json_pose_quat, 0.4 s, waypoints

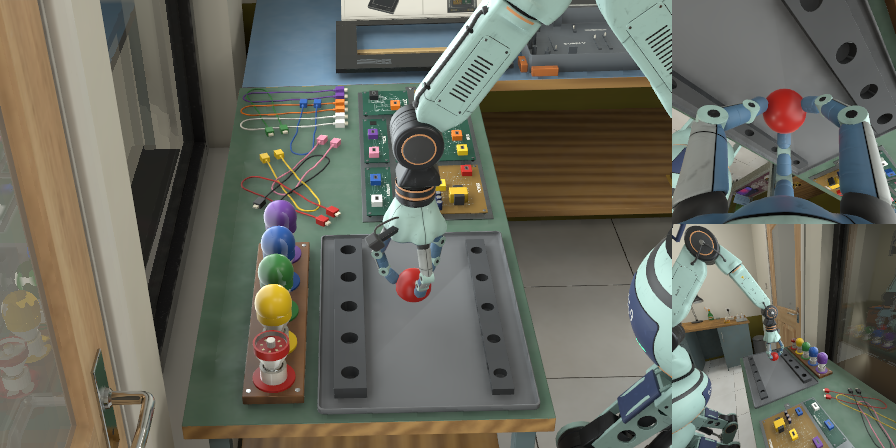R 415 8 90, 1 0 -100, 27 -96 0, 44, tips 0 -29 146, 26 15 146, -27 15 146. Base. Camera 504 1289 1061, 2 -83 -56, -100 0 -3
{"arm": {"position": [0.415, 0.008, 0.090], "rotation": [0.002, 0.990, 0.138, 0.002], "gripper": 0.044, "thumb": [0.000, -0.029, 0.146], "index": [0.026, 0.015, 0.146], "middle": [-0.027, 0.015, 0.146]}, "base": [0.000, 0.000, 0.000]}

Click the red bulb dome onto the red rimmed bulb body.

{"arm": {"position": [0.534, 0.086, 0.129], "rotation": [0.001, 0.990, 0.138, 0.003], "gripper": 0.029, "thumb": [0.000, -0.014, 0.140], "index": [0.006, 0.002, 0.137], "middle": [-0.008, 0.005, 0.137]}}
